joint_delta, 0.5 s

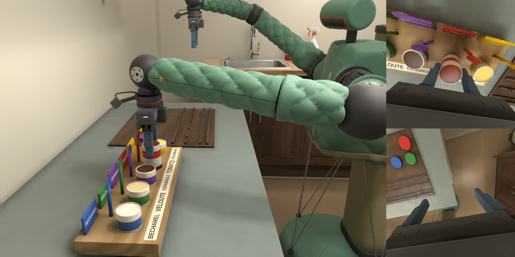R joints 133 46 -109 102 -60 97 -127, 703 -231 294, 0 0 -100, 0 -100 0, 110. L joints 113 68 -105 92 98 -95 23, 769 574 88, 0 0 -100, 0 -100 0, 50. Torso joints 476. Base. Camera 595 1368 429, 7 -94 -34, -100 -7 -1

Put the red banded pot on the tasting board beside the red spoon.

L491503500505496508501496 B500500500
